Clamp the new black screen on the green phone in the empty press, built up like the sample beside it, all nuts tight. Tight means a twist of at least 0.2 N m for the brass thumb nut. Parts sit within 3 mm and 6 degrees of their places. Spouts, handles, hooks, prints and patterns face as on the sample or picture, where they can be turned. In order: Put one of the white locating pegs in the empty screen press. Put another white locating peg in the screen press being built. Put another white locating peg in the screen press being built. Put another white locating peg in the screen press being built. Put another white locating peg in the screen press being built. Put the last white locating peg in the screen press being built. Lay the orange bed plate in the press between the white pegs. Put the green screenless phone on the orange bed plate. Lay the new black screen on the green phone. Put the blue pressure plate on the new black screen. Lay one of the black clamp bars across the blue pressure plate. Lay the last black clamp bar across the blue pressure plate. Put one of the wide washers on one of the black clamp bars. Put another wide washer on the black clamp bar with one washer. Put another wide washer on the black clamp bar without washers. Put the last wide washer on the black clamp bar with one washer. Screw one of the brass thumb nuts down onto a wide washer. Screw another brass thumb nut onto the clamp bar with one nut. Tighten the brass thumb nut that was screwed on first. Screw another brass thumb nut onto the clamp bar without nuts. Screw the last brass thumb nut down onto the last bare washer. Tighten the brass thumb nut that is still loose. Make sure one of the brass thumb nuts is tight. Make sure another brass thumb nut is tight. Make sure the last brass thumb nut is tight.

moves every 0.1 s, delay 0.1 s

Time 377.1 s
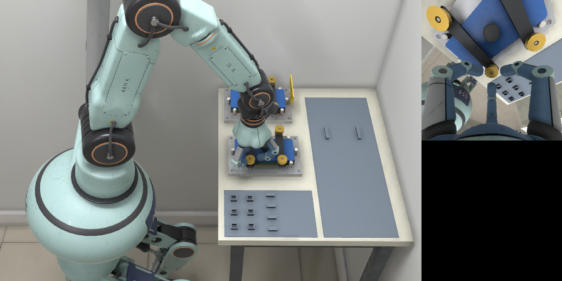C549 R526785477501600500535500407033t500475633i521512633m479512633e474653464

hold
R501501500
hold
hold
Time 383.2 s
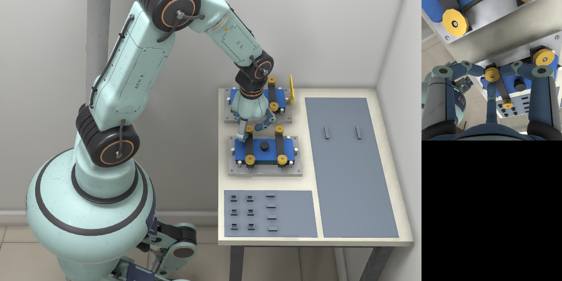C549 R526788503499600499562500421033t500476633i521512633m478512633e481657473

hold
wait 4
Rt500505500i495498500m505498500
R501500501500501500500
Rt500504500i496498500m505497500
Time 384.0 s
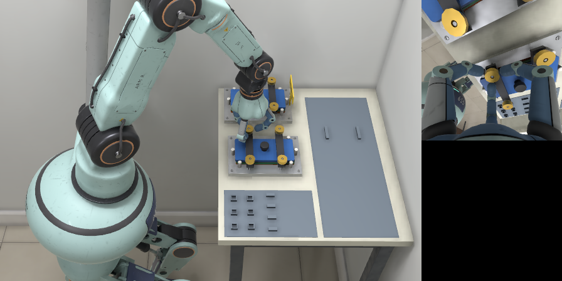C549 R526788503499600500561500421031t500477633i520512633m479512633e482657473

R501500501500501500500t500503500i496497500m504497500
Rt500503500i496497500m505497500
R500500500500503500500t500501499i497498498m504498498
R500501500500509500500t500506495i490494492m511493491
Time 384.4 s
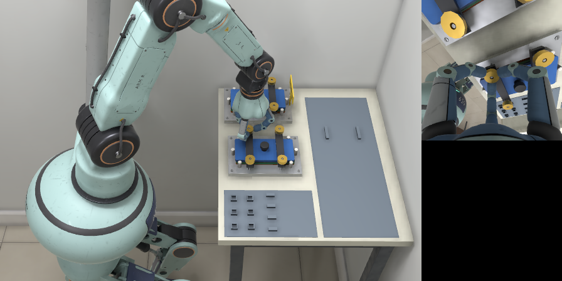C549 R527788503499600500560500420022t500481633i516509633m484510634e482657474

R500501500500515500500t500512491i483490486m517490485
R500500501500518500500t500509494i486493490m514491489
R500499501500519499500i485493490
R501499501500519499500t500511493i483493488m514488488
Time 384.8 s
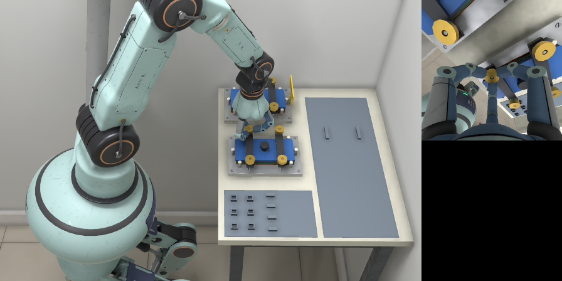C549 R526789503499600500543500410020t500482632i516508632m486511632e482657474

R501499501500519500500t500512492i481492486m515486487
R501499500500519500500t500513491i479493485m515485486
R502499500500519500500
R501499500500514500500i478495485
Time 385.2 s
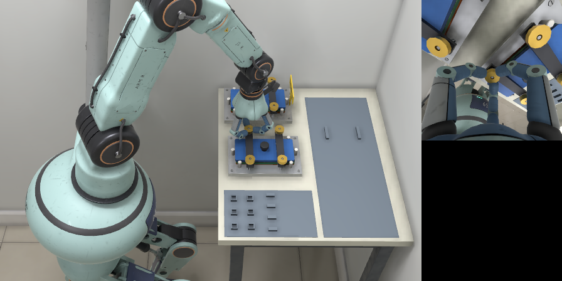C549 R526789503499600500517500401019t500482632i517505632m488512631e482657474

R501499500500509499500
R500499500500507499500i479498486m514482486
R500499500500507500500
R500498500500507500500t500512492i479500486m513482486
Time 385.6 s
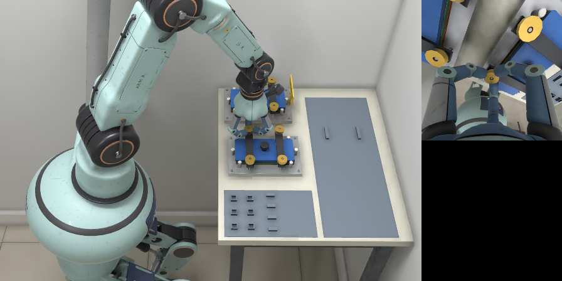C549 R527789503500600500501500400018t500483631i516503631m488512631e482657474

R500498500500508499500
R499498500500512499500i479501486m513481485
R499498500500515500500i478502486m512480485
R499498500500513500500
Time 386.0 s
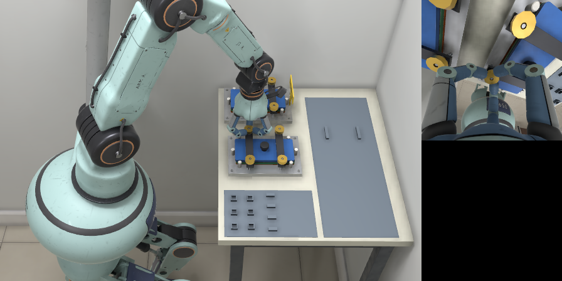C549 R527789503500600500488500401018t500483631i516502631m488512631e482657474

R499498500500510500500
R499498500500508500500i477504486m511478485
R500500500500497500500
Ri477506487m511477485
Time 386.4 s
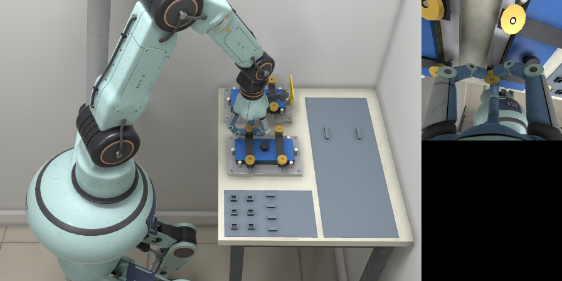C549 R527789503499600500474500404018t500483631i516501631m488513631e482657474

hold
Ri477507487m511476484
hold
Rt500506497i488501494m509489493
Rt500501500i500499500m501500500
R499500500500500500500t500498500i502501500m499501500
Rt500496500i503503500m496501500
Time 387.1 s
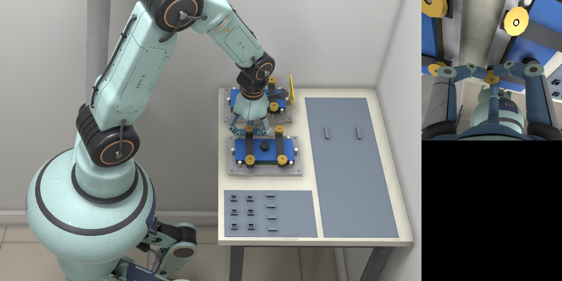C549 R527789503499600500479500402018t500483631i516502631m487513632e482657474

R500500500500499500500t500493501i505506500m493500500
R500500500t500493501i505507501m493500501
R500496500500497499500t500497501i502508501m495499501
R500488500500494499500m498498500
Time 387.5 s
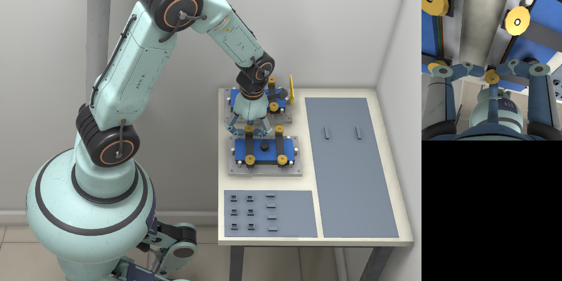C549 R527789503499600500481500402031t500476632i522506631m481514632e482657474

R505484500500489500500i499503501
R514487499500481500500
R527492499500474500500
R540496499500469500500
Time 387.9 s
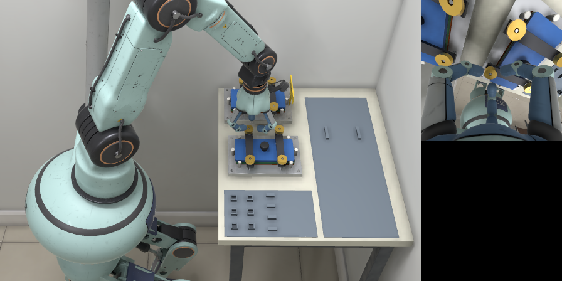C549 R528784503500600500493500400033t500476633i522512633m479513632e480656472

R541501499500469500500
R532506499500472500500
R519510499500477499500
R507514500500485499500
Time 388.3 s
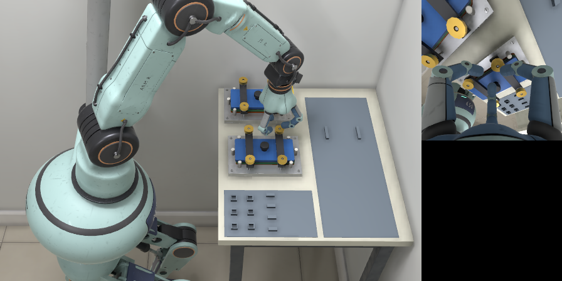C549 R545784503499600500542500409033t500476633i522512633m479513632e489661474

R501513500500492499500
hold
hold
hold
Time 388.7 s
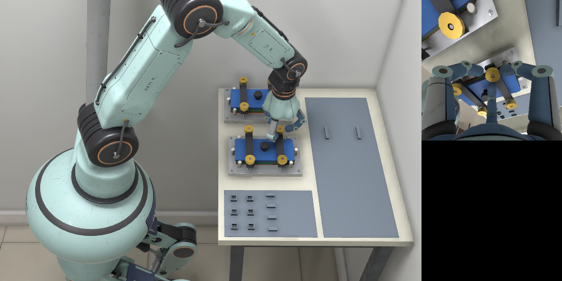C549 R547788503500600500555500416033t500476633i522512633m479513632e492663476

hold
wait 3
R501501501t500505500i495498500m504497500
R503501502500501500500
Rt500504500i495498500
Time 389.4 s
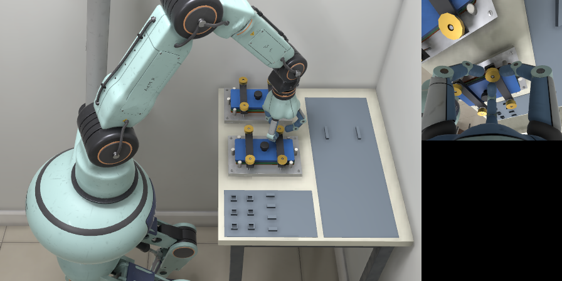C549 R547789503501600500554500416028t500478633i519511633m481511632e492663476

R501500501500501500500t500503500i495497500m504498500
R500500500500501500500t500501500i495497500m500501500
R500501500500503500500t500499499i499499499m501500499
R500501500500509500500t500504497i493496494m508495495
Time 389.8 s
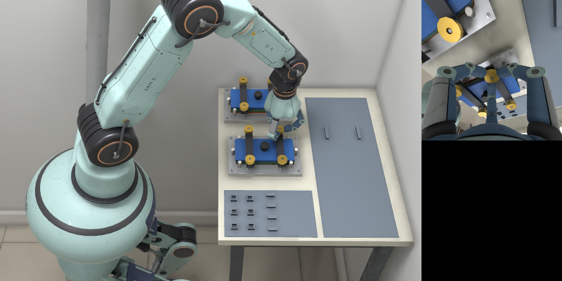C549 R548788503501600500553500415023t500481633i515509634m482510633e493664476

R500500500500514500500t500509494i488493490m514492491
R500500500500517500500m512492492
R500500500500517500500t500509495i486494491m513492491
R500499500500517500500m512491491
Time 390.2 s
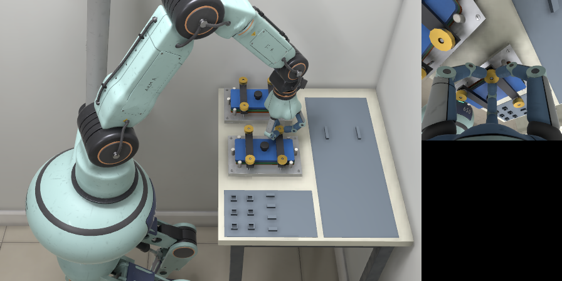C549 R548789503500600500534500406020t500482631i516507632m485510632e493664476

R499499500500518500500t500510494i483494489m513489490
R499500500500518500500t500511493i480494487m514487488
R500500501500518500500t500512492i478495485m515485486
R500500501500518500500
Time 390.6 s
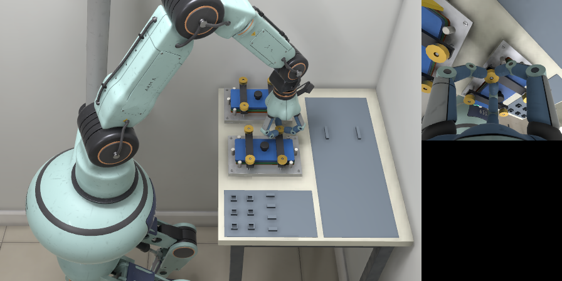C549 R548789503501600500508500400020t500483632i517504632m486513632e493664476

R499500501500517500500i477497484m515483485
R499500501500513500500i476498484m514481485
R500500500500509500500
R500500500501507500500i475500484m512479485
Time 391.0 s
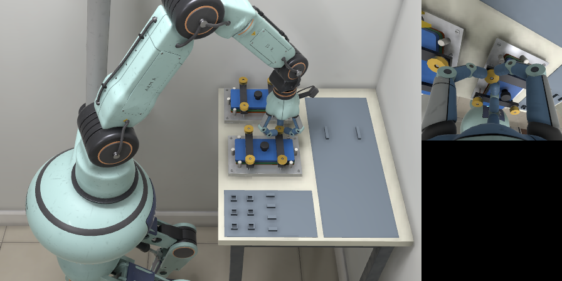C549 R548789503501600499489500401020t500483631i518503632m487515632e493664476

R499500500501507500500
R500500500499499500500i474502484m512478485
R500500500499496500500
Ri474503484m512477484
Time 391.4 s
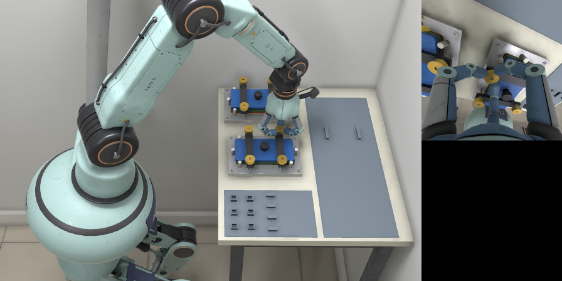C549 R548789503501600499486499401020t500483632i517503632m487514632e493664476

hold
Ri474504484m512476484
Rt500507496i483501491m510486491
R499500500500500500500t500501499i497500499m502497499
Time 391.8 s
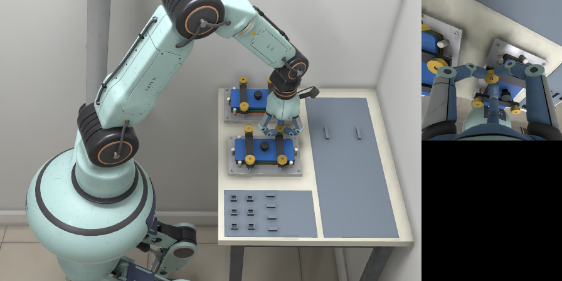C549 R548789503501600499486499401020t500483632i517503632m486514632e493664476

Rt500498500i502501500m499501500
R499500500500500500500t500496500i503502500m497502500
R500500500500499500500t500492501i508506500m492504500
Rt500486502i514512501m486505502
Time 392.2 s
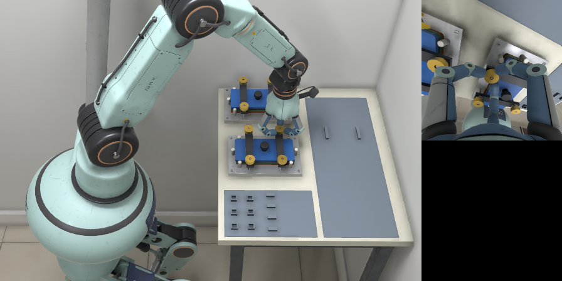C549 R548789503501600499487499401026t500479632i519504632m484515632e493664476

R500497500t500489502i510511502m489502502
R500490500i504507501m493500501
R499480499
R498469496i499501500m499499500
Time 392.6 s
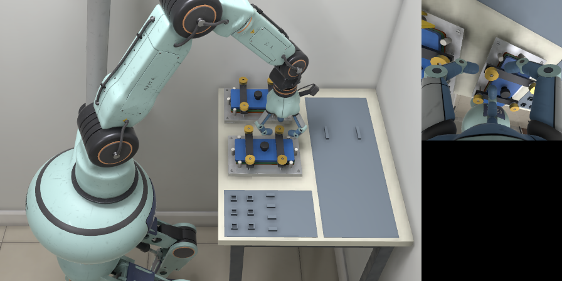C549 R548786503501600499487499401050t500467634i529515634m472517634e492663476

R497461491
R494459483
R492461476
R491464474
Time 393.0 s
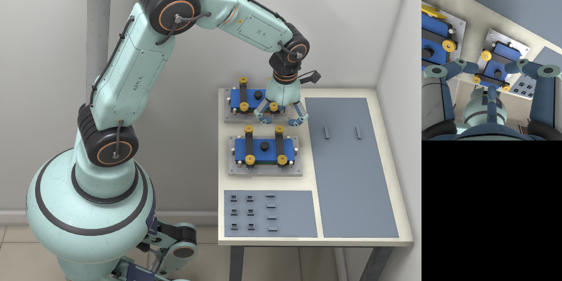C549 R546769498501600499487499401050t500467634i529516634m472517634e482657471

R492469477
R495477483
R497486490
R499494495
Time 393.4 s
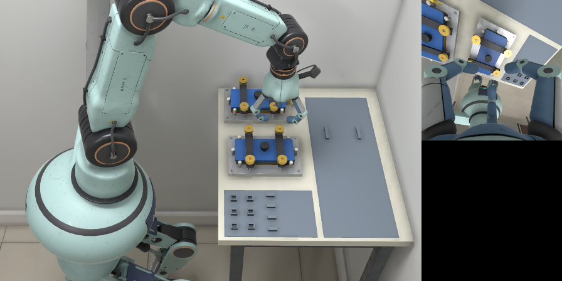C549 R543757489501600499487500401050t500467634i529516634m472517634e471652465

R500499499500499500500
hold
hold
R500500500
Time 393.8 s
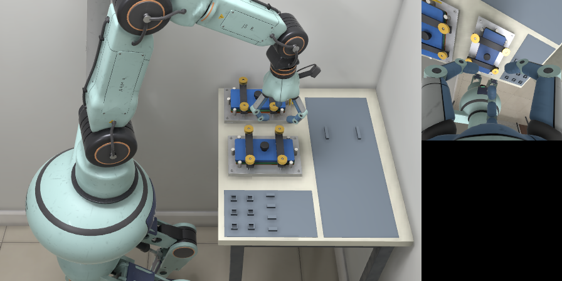C549 R543756488501600499488500401050t500467634i529516634m472517634e470652464

hold
hold
hold
hold
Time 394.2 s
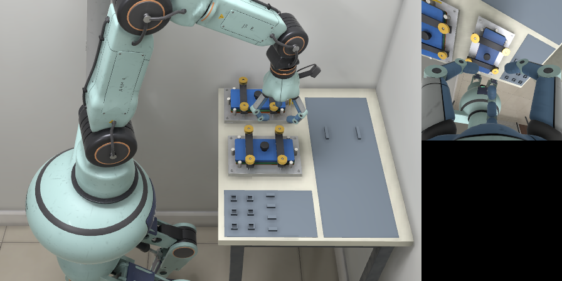C549 R543756488501600499488499401050t500467634i529516634m472517634e470652464

hold
hold
hold
hold
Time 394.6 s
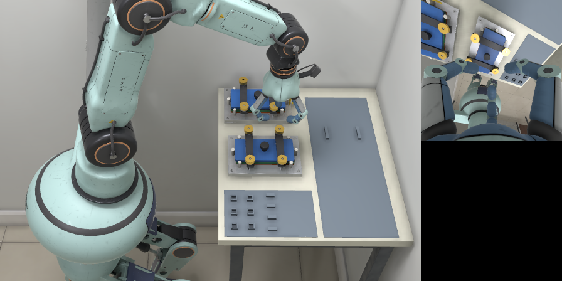C549 R543756488501600499488499401050t500467634i529516634m472517634e470652464

done
